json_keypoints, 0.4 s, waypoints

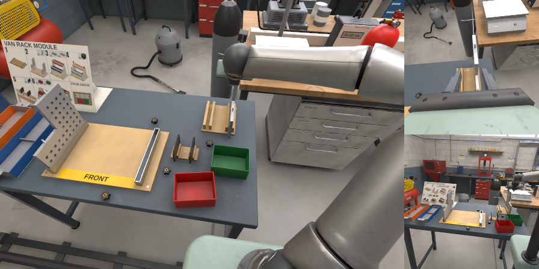R 616 135 268, 73 0 -69, 0 -100 0, 48. Base. Camera 7 160 681, 62 9 -78, 14 -99 0
{"arm": {"points": [528.3, 135.4, 350.2, 615.8, 169.2, 268.0, 615.7, 101.3, 268.0]}, "base": [0.0, 0.0, 0.000]}

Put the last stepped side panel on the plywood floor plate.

{"arm": {"points": [550.7, 120.4, 333.4, 638.3, 154.0, 251.1, 638.0, 86.2, 251.2]}, "base": [0.0, 0.1, 0.000]}
